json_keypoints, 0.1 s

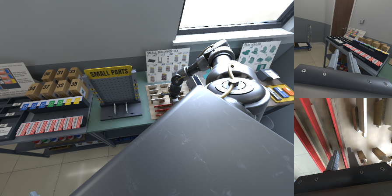R 306 -503 41, -5 -6 -100, 84 -54 -1, 26. L 347 406 195, 96 29 0, 29 -96 0, 26. Base. Head -41 56. Camera 103 -46 795, 43 -37 -83, -65 -76 0
{"right": {"points": [312.0, -495.5, 160.7, 286.4, -490.9, 41.4, 325.2, -515.5, 40.9]}, "left": {"points": [232.5, 371.8, 195.2, 354.0, 384.2, 195.0, 341.0, 427.9, 195.0]}, "base": [0.0, 0.0, 0.000], "head": [-0.714, 0.974]}

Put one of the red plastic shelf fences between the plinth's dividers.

{"right": {"points": [312.0, -495.8, 160.2, 297.5, -498.1, 40.7, 314.3, -508.8, 40.6]}, "left": {"points": [232.9, 371.5, 195.1, 354.5, 383.9, 194.9, 341.5, 427.6, 195.0]}, "base": [-0.3, 0.0, 0.000]}
